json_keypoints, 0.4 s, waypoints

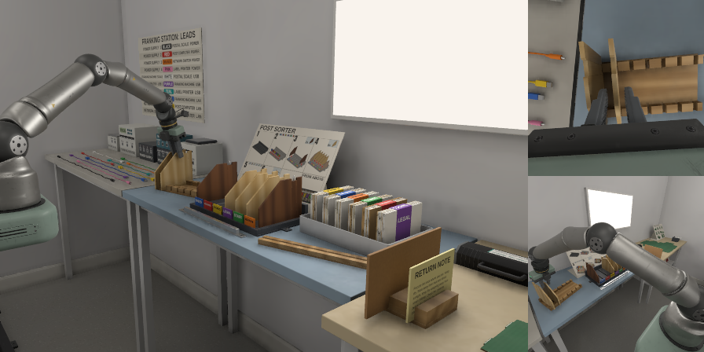R 697 337 939, 28 7 -96, 26 -97 0, 24. Base. Camera -130 -1314 1238, 60 78 -21, 79 -61 0
{"arm": {"points": [663.5, 328.0, 1054.0, 691.8, 358.0, 939.2, 703.0, 316.0, 939.2]}, "base": [0.0, 0.0, 0.000]}

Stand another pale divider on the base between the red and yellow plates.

{"arm": {"points": [663.0, 328.2, 1053.9, 694.5, 346.8, 939.1, 699.7, 327.5, 939.2]}, "base": [0.0, 0.5, 0.000]}
